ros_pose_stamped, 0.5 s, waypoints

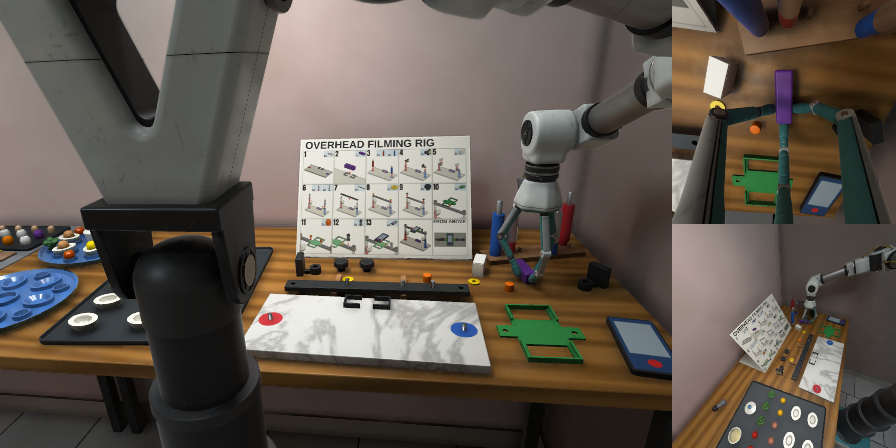R 476 -486 821, 0 0 -100, -39 -92 0, 25, tips 0 -19 199, 17 10 199, -15 9 198. Base. Camera -368 -224 1253, 92 15 -35, 14 -99 -5
pose: {position: {x: 0.4761, y: -0.4865, z: 0.8210}, orientation: {x: 0.980, y: -0.200, z: 0.000, w: 0.001}}
gripper: {position: 0.0246}
thumb: {thumb_x: 0.0000, thumb_y: -0.0190, thumb_z: 0.1989}
index: {index_x: 0.0171, index_y: 0.0100, index_z: 0.1989}
middle: {middle_x: -0.0149, middle_y: 0.0086, middle_z: 0.1982}
base: {forward: 0.0000, left: 0.0000, turn_left: 0.000}

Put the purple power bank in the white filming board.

pose: {position: {x: 0.4231, y: -0.4365, z: 0.8634}, orientation: {x: 0.998, y: -0.057, z: -0.017, w: 0.009}}
gripper: {position: 0.0090}
thumb: {thumb_x: 0.0000, thumb_y: -0.0111, thumb_z: 0.1969}
index: {index_x: 0.0082, index_y: 0.0029, index_z: 0.1960}
middle: {middle_x: -0.0088, middle_y: 0.0046, middle_z: 0.1971}
base: {forward: 0.0000, left: -0.0001, turn_left: 0.000}
